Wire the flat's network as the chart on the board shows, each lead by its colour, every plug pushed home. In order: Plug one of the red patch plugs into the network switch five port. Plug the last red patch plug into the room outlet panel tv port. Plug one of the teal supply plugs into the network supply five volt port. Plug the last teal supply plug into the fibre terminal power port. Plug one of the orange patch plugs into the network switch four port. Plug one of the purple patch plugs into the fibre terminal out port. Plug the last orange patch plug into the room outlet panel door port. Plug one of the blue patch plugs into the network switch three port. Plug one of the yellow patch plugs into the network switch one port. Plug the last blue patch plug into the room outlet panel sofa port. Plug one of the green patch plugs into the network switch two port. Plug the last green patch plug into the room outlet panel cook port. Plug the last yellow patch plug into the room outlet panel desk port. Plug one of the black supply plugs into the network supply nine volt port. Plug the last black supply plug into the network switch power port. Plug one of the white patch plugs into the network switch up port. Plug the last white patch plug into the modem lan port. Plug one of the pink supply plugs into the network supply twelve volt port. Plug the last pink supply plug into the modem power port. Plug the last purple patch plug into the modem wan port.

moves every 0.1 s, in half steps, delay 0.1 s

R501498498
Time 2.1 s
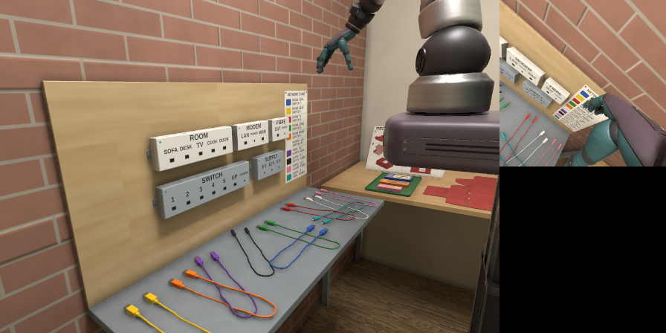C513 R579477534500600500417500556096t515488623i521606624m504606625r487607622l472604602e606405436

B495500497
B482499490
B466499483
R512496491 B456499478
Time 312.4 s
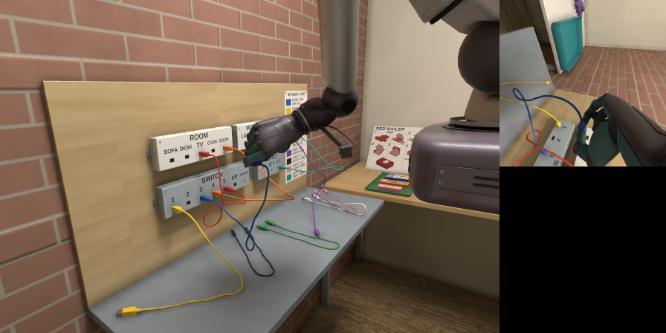C513 R494536412440560553434500425003t518534607i518559609m507545562r490543556l478541551e533423370

R356502516
R364506540
R377506560
R390508569
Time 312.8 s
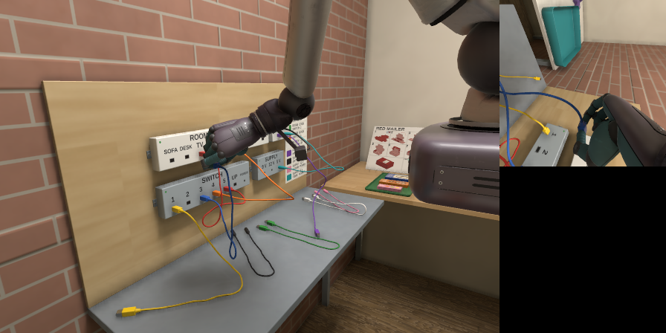C513 R472537416440560553434500425003t518534607i518559609m507545562r490543556l478541551e529427368

R408508569
R423508562
R437504551
R450502542
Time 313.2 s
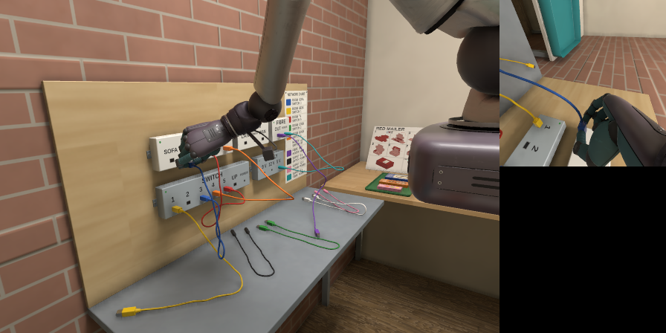C513 R458538426440560553434500425003t518534607i518559609m507545562r490543556l478541551e524433373

R469500527
R486500515
hold
R501498503
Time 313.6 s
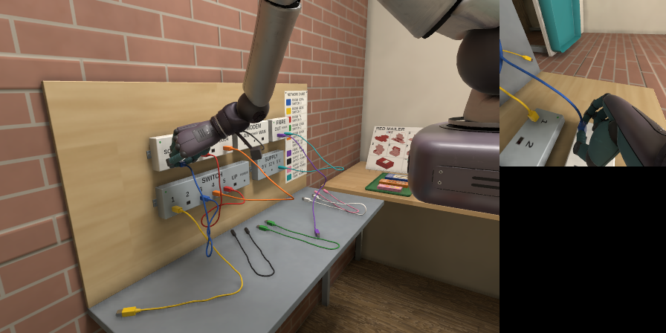C513 R454539430440560553434500425003t518534607i518559609m507545562r490543556l478541551e523435375

hold
hold
hold
R498498508505496503500
R495496515512490503500
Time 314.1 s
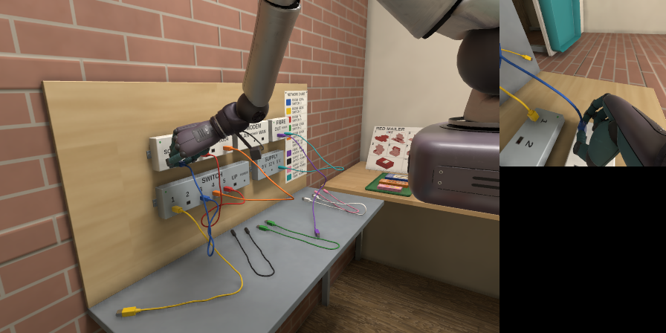C513 R453539430440560553434500425003t518534607i518559609m507545562r490543556l478541551e523436375

R493496519512490503500
R492496516
R494498508505498498500
R494498504506500496500
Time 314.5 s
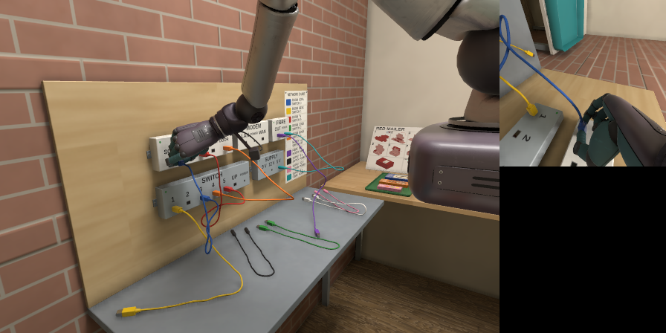C513 R452538432437556553437503422003t518534607i518559609m507545562r490543556l478541551e522437376

R494502499508500493500e493504483
R495502497505496489500
R496500500497490487500
R498496504491482487500
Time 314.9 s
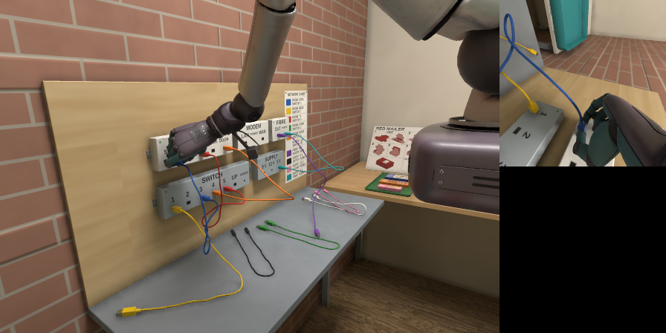C513 R451538432439557555438508422003t519533607i518559609m507545562r490543556l478541551e521437375

R501494507486480488500
R505492509484482492500
R505494507487488496500
hold
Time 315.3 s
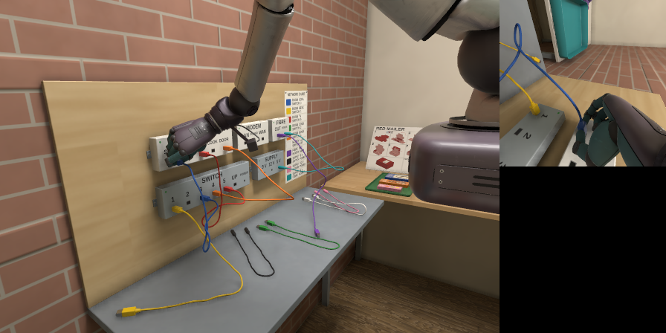C513 R451538433437564545446506416003t519534607i518559609m507545562r490543556l478541551e522438379

hold
hold
hold
hold
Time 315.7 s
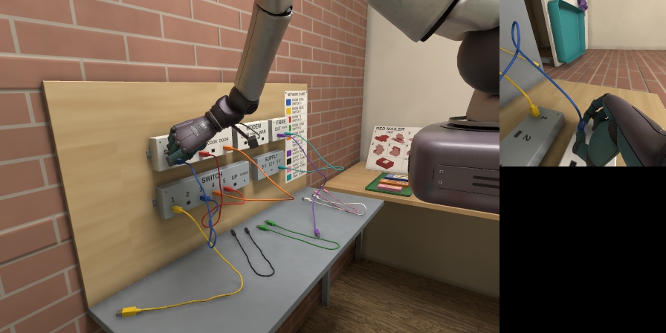C513 R451538433437565542447504415003t519534607i518559609m507545562r490543556l478541551e522438380

hold
hold
hold
hold
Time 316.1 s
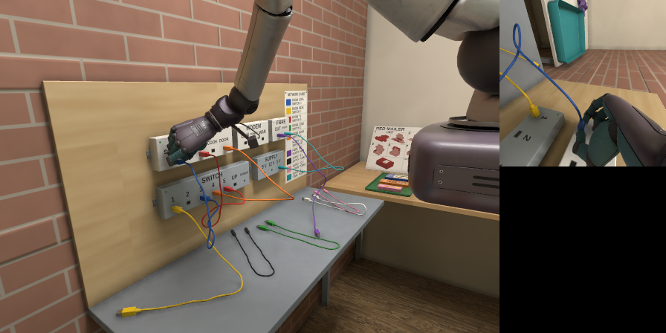C513 R451538433437565542447504415003t519534607i518559609m507545562r490543556l478541551e522438380

hold
R500496504498500499500
R496496507497500496500
R493496510
R492498512
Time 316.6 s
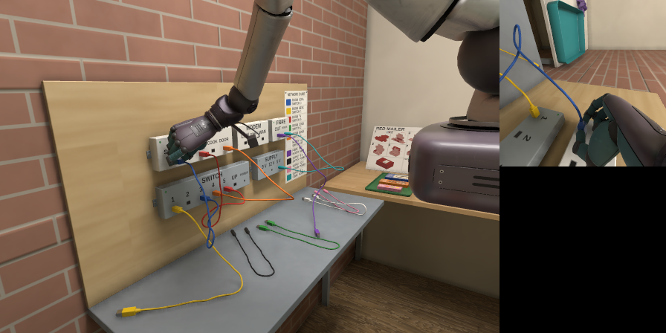C513 R451538433438566541448504415003t519534607i518559609m507545562r490543556l478541551e522438380

R494498508498502499500
R496498507
hold
hold
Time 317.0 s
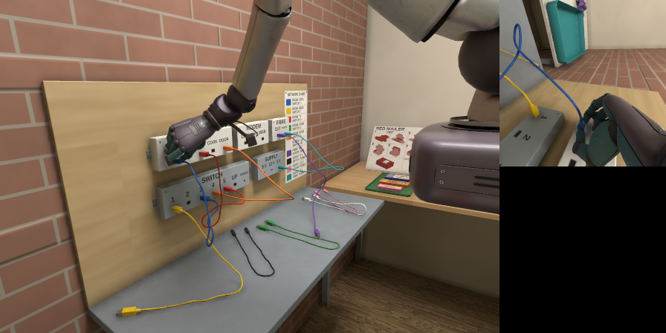C513 R450538434438567541447504415003t519534607i519559608m507545562r490543556l478541551e522439380

R500498504t500521487i504479486
R501498503t500508496i501492496
Rt500499500i500501500
R502498501t500496500i499503500
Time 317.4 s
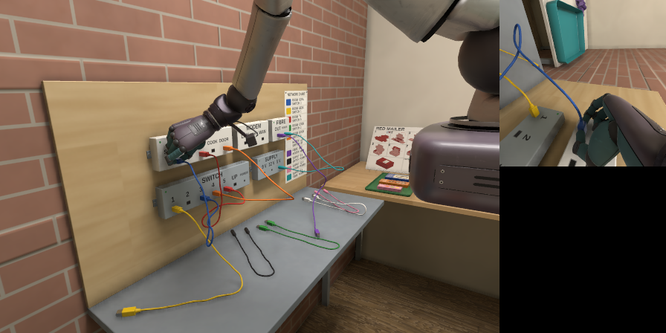C513 R450538434438567541447504415004t519533607i518559608m507545562r490543556l478541551e522439380

R505498498499504502500t500495500i500505500
R512500495497508501500t499492500i499509499m500499505r500500503l500500503
R520500487496510503500t498496500i499506500m500498507r500499504l500499503
R526500484496512503500i499503500m500499508r500498507l501498506
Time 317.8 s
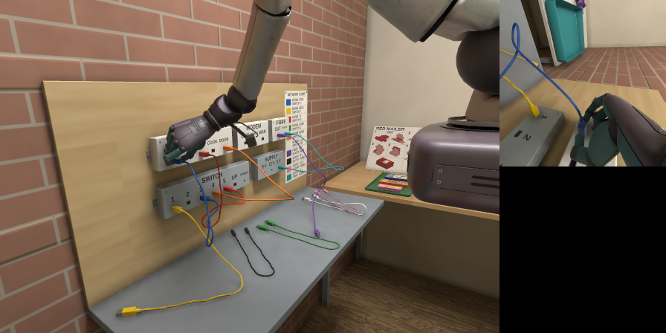C513 R451538433439567543444503417015t518526607i517567608m507544567r490542558l478541553e522438380

R529498481496512503500t499501500m500500506r500499504l501499503
R529500481496512503500m500500504r500501503l500500503
R522500486m500500503r500500502l500500502
R514500494499506502500r500500502
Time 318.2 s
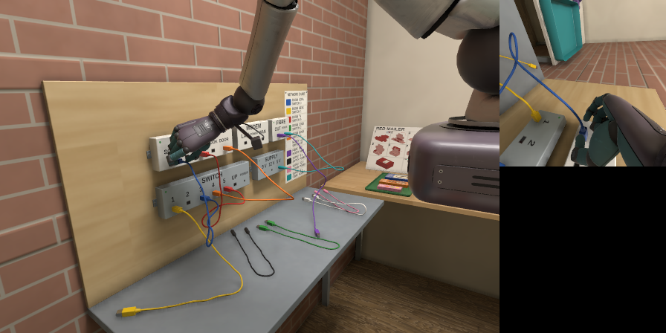C513 R455538430441567545440500420014t517526607i517568608m507543573r490541563l478540558e524435378

hold
Rr500500501l501500501
Rr500499501
hold
Rt500505500i501495500r500499501l500499501
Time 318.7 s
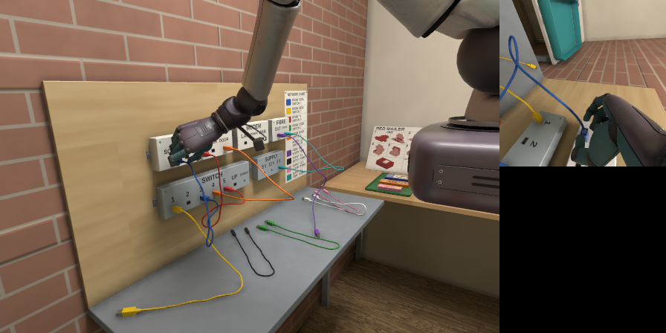C513 R455538430441567546438500421014t517527607i517568608m507543574r490540565l479540559e524435377

R502500501
R500500500i500495500
R499500502i500495500
Ri500495500
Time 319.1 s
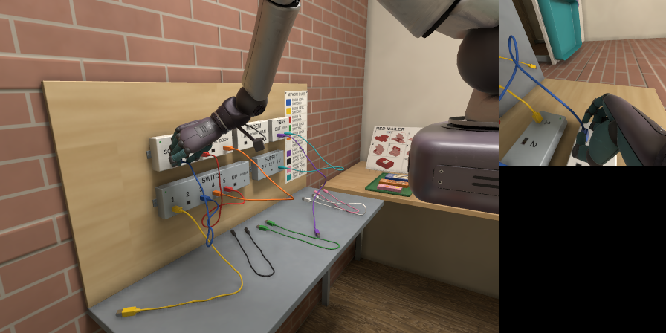C513 R455538430441567546438500421006t517532607i518562608m507543574r490540566l478539560e524435377

Rt500502500i501494500
Rt500503500i501494500
R502500501t500504499i501494499
R501500503t500504499i500495499
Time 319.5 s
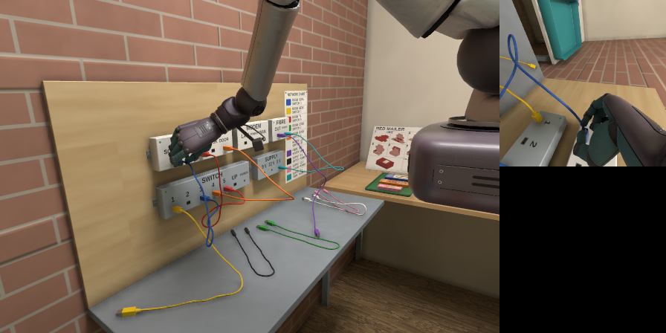C513 R455538430441567546438500421000t517534607i519555608m507543574r490540566l478539560e524435377

Ri500499500
Rt501501498i501497498l501500499
Rt501508495i502490494m500500497r500501498l501501498
Rt502514492i503485490r500500497l501500497
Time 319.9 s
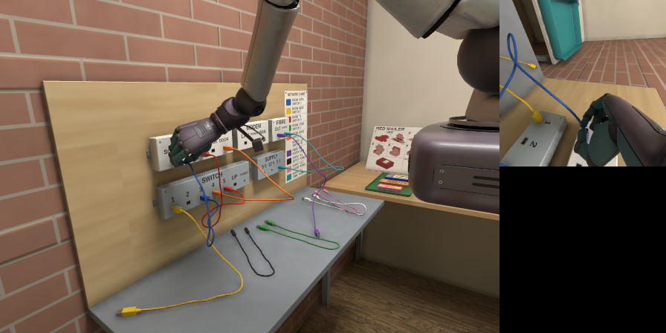C513 R455539431441567546438500421000t518536606i519553608m507543574r490540566l479539560e524435378

Rm500500497r500500497l501500497
Rt501510496i501490494m500500497r500500497l501500497
Rt500506497i501493496m500500497r500500497
Rm500500497r500500497l500500498
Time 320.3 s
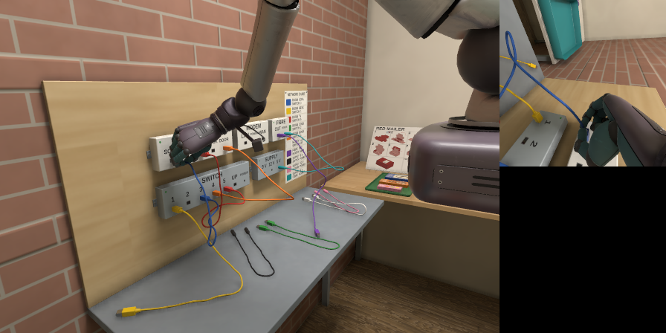C513 R455539431441567546438500421000t518537605i520551607m507544569r490540561l479539555e524435378

Rt501507497m500500497r500500497l500500498
R499498502m500500497l500500498
R496498503m500500497r500501497l500501498
R492498507i501492495m500500497
R486498511t501510496i501490494m500501498l500501499
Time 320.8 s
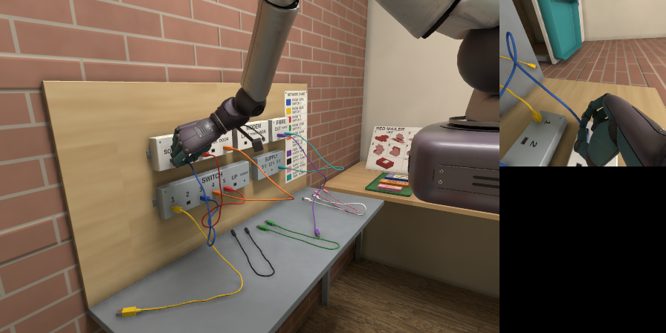C513 R455539431441567546438500421000t518537605i520551607m507544565r490540558l479540553e523436378

R481496515t501511495i502489493r500501499l500501499
R477496520t501513494i503488492m500501499
R476496522t501514494i503487492r500502499l500501499
R475496523t501516493i503486491
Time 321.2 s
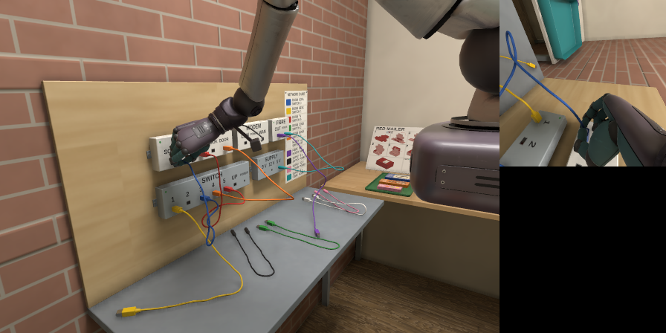C513 R453539431441567546439500421000t519537604i520550606m507545563r490541557l478541551e523437378

R475496523i503486492
Rt501515494r499501500
hold
hold
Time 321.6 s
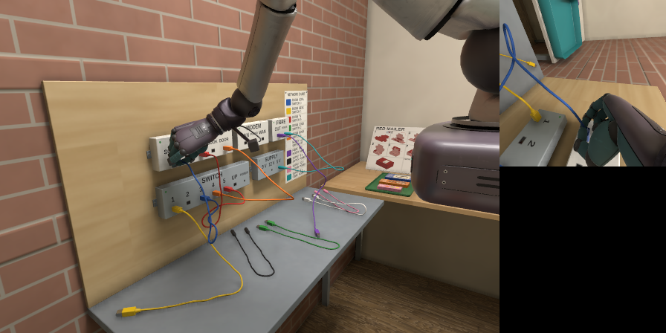C513 R452539432441567546439500421000t519537603i520550605m507545563r490543556l478542551e522438379

hold
hold
hold
R488494514t500513495i502488494m500500501
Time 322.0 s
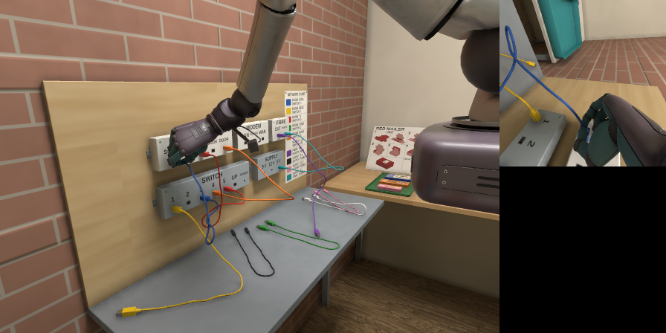C513 R452539432441567546439500421000t519538603i520550605m507545563r490543556l478542551e522438379

R493494510t499505500i500498499m500499504r500498503l500500502
R497496505t499494504i498511502m500499509r500498507l501497505
R501498503t498490504i497516503m500499507r500498508l501498507
R502498501t499489504i498516503
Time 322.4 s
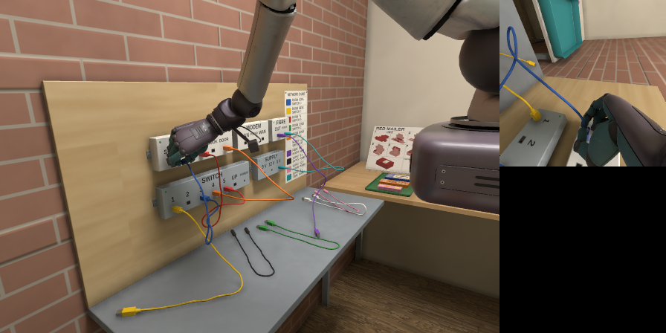C513 R452539432441566546438500421001t520534604i519558605m507544570r490541562l479539556e523437379

R505498498t497488504i498513503m499500502r500499503l500500504
R518488491t497490503i500504501m499500503r500500502l500500502
R535474479t499498500i500499500
R557452466t500503499m500500502
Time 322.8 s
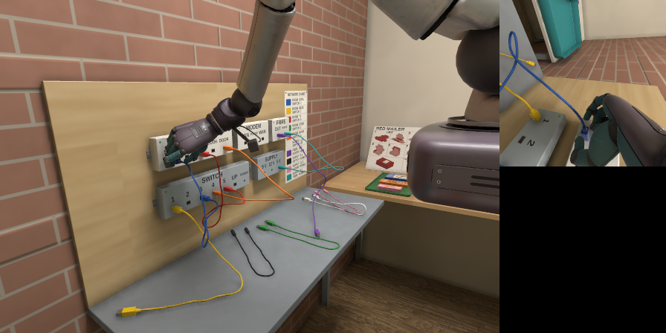C513 R453538431441567546438500421018t517523608i517569608m506543573r490540566l478539560e524435378

R576440459i500498500e549434464
R602446456t500502499e555432465
R623462458
R638476459498498499500
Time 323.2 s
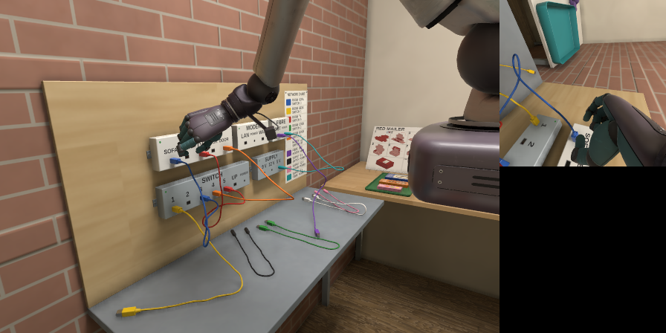C513 R467530424441566546438500421014t517527606i517567608m506543574r490541566l478539560e532425373

R646486460
R650492462
R653498466500498500500
R653508479
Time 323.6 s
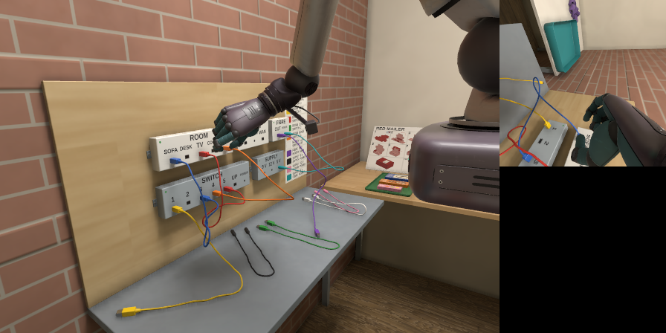C513 R489528418441567545439500421014t517527606i517567608m506543574r490541566l478539560e541417372

R651518496500498500500e511502541
R644534520
R638548541
R627560560498498499500
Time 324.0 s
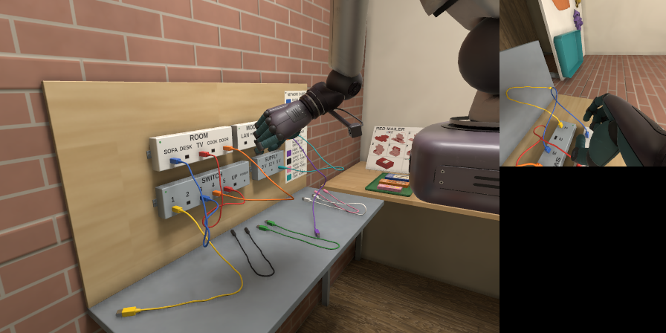C513 R512532419440566545440500420014t517527606i517567608m506543574r490541566l478539560e541419381

R618566573
R612570581500498500500
R610572585500498500500
R607574586e509606636
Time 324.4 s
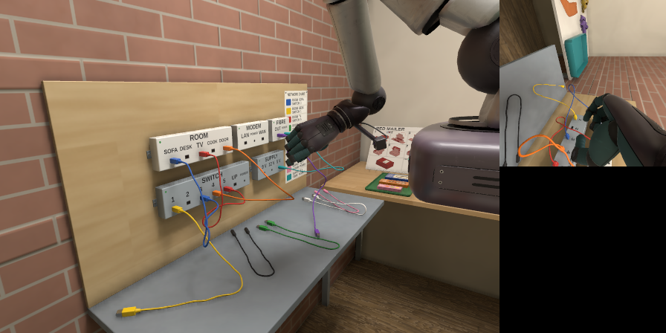C513 R529543431440567544441500419014t517527606i517567608m506543574r490541566l478539560e538433403

R602576588500498500500
R587584591
R569590596
R536598598500498500500
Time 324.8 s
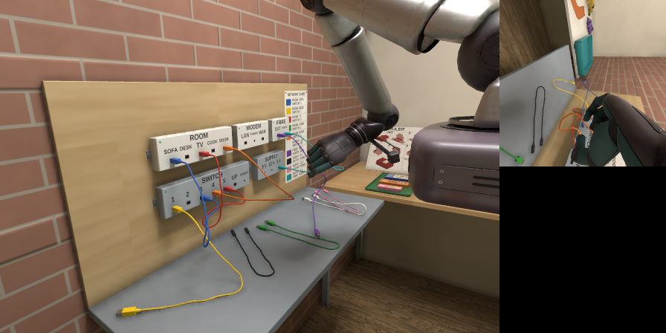C513 R543556446439567543442500419014t517527606i517567608m506543574r490541566l478539560e542449422

R503600597
R468600593
R441598589
R424594583
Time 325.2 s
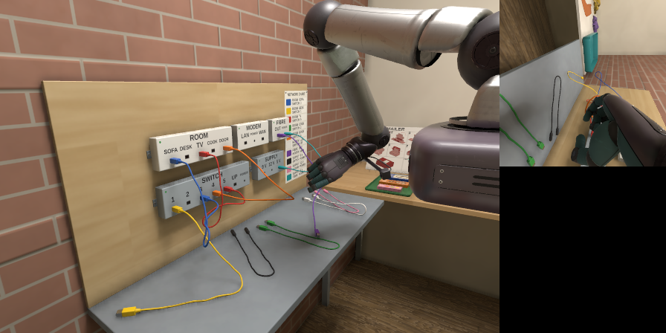C513 R541571461439567542443499418014t517527606i517567608m506543574r490541566l478539560e545465431

R414592580500500500500
R405586576
R399580573502498501500
R398570568
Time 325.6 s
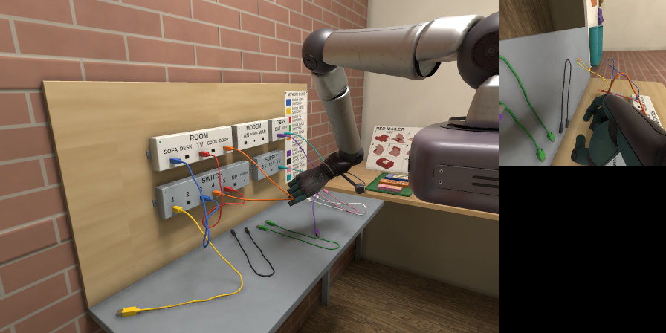C513 R527586474439567542443499418014t517527606i517567608m506543574r490541566l478539560e544478434

R399560560
R406548550
R415536541
R429526532
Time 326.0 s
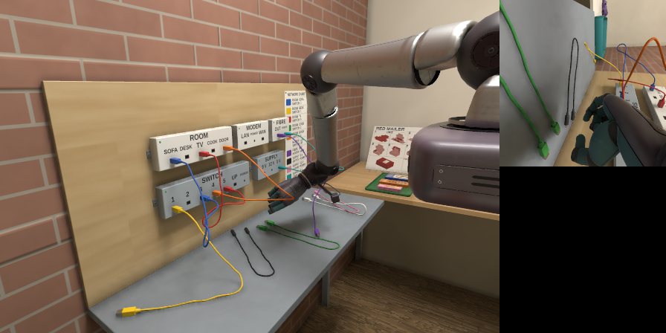C513 R512594482438567542444499417014t517527606i517567608m506543574r490541566l478539560e544488434

R442518523
R462510515
hold
hold
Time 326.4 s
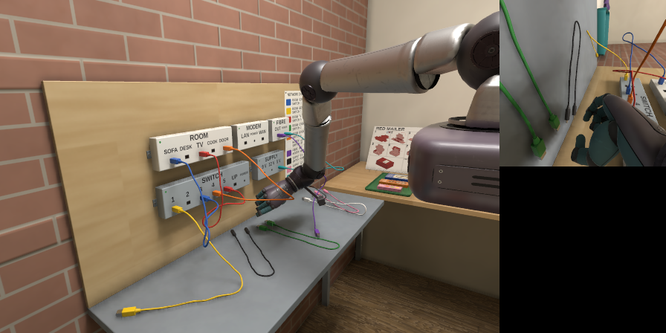C513 R505597486438567542444500417014t517527606i517567608m506543574r490541566l478539560e543492433

R498498499
R499498497500500500500
hold
R501502498
R504518497500502500500
R507536495
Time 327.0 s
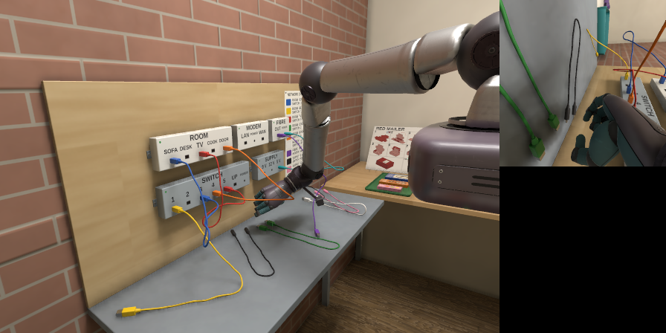C513 R504597486438567542443500418014t517527606i517567608m506543574r490541566l478539560e543493433

R509550491500504500500
R509556491501504498500
R506550492
R504542493
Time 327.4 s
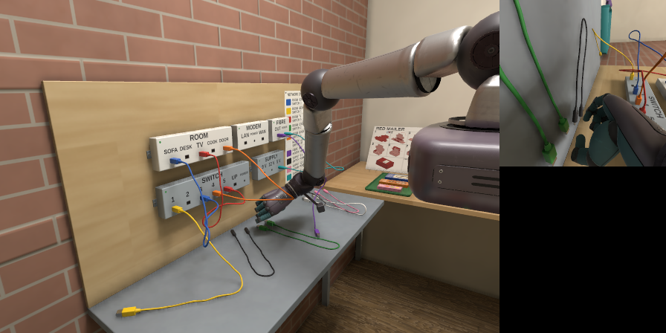C513 R505605485439567543442500419014t517527606i517567608m506543574r490541566l478539560e545499433

R500528491
R496518489
R495514491
R497514492
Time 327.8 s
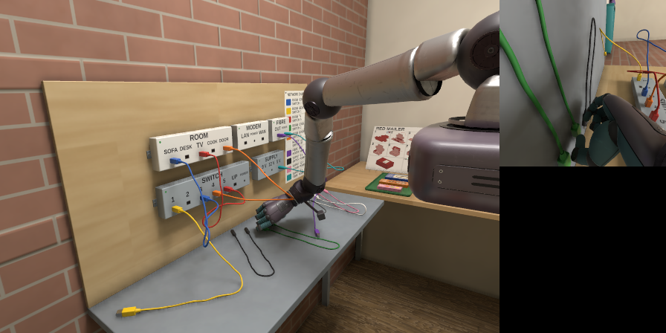C513 R505610484440567544442500419014t517527606i517567608m506543574r490541566l478539560e545502433

R500512496
R501508498
Rt501500500
hold
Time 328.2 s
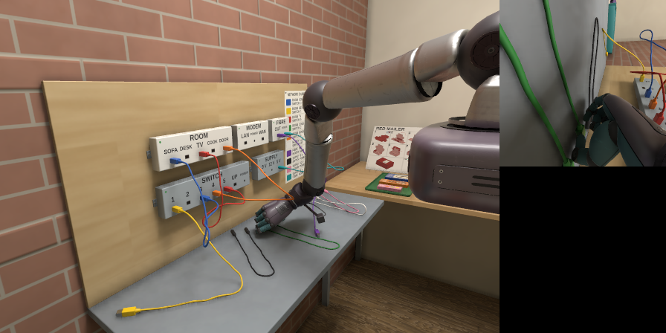C513 R505612483440567544442500419014t517527606i517567608m506543574r490541566l478539560e545504433

R501500498
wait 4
R500498496
hold
hold
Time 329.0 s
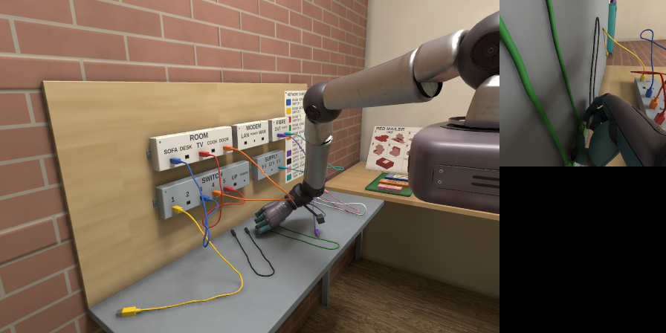C513 R505612483440567544442500419014t517527606i517567608m506543574r490541566l478539560e545504433

hold
hold
hold
hold
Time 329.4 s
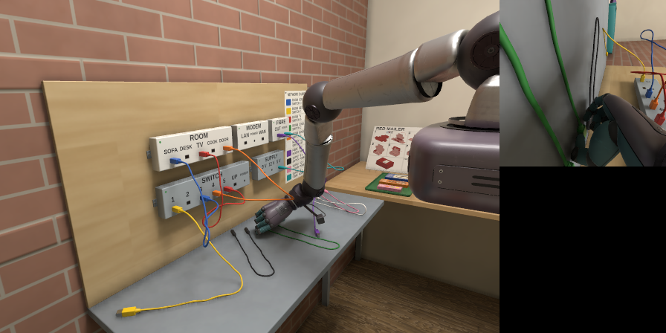C513 R505612483440567544442500419014t517527606i517567608m506543574r490541566l478539560e545504433

Rt500505500i500495499
hold
Ri501495500
Ri500495500
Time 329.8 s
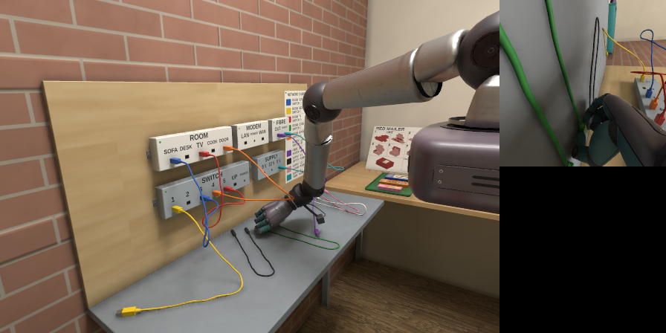C513 R505612483440567544442500419007t517531606i518563608m506543574r490541566l478539560e545504433

Rt500501500i500495500
Rt500502500i500495500
Rt500499500i500499500
Rt501509495i502491494m500500498r500500499l501500499
